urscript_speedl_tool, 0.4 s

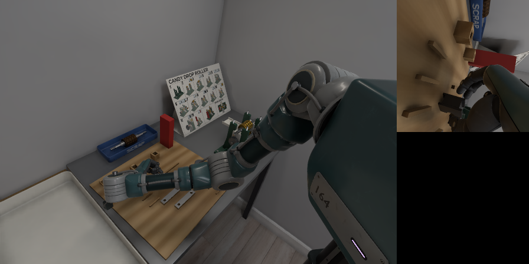R -78 655 554, 76 58 29, -35 0 94, 38, tips 15 21 124, 24 73 125, 6 73 125, -10 40 66, -21 39 60. Base. Camera 703, 6 60 80, 99 -11 0

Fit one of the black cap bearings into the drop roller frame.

speedl(in_tool([0.008, 0.000, 0.010, 0.00, 0.00, 0.00]), a=5)
rq_move(180)
set_thumb([0.000, 0.013, 0.000])
set_index([0.000, -0.010, 0.000])
set_middle([0.000, -0.013, 0.000])
set_ring([0.000, 0.000, 0.000])
set_little([0.000, 0.000, 0.000])
set_base([0.000, 0.000, 0.000])
